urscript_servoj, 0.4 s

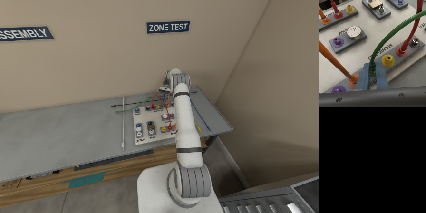R joints 10 62 58 15 103 -163, 624 -44 63, -60 37 -71, 50 86 2, 10. Torso joints 463. Base. Head -13 46. Camera 0 132 675, 68 -16 -72, -22 -97 0
servoj([0.1784, 1.0753, 1.0101, 0.2668, 1.7970, -2.8449])
rq_move(232)
set_torso([0.463])
set_base([0.000, 0.000, 0.0000])
set_head([-0.2252, 0.8018])

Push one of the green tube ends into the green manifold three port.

servoj([0.1734, 1.0820, 1.0402, 0.2570, 1.7475, -2.8470])
rq_move(255)
set_torso([0.461])
